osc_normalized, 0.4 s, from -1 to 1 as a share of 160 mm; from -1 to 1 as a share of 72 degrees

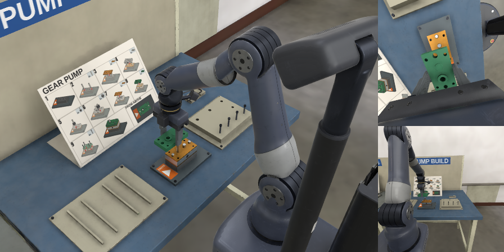R 470 13 142, -1 1 -100, -100 -2 1, 56. Base. Camera -222 700 1081, 49 -55 -67, -74 -68 2

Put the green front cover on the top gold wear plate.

[-0.055, -0.187, -0.086, 0.004, -0.003, 0.003, 0.17, 0.000, 0.000, 0.000]
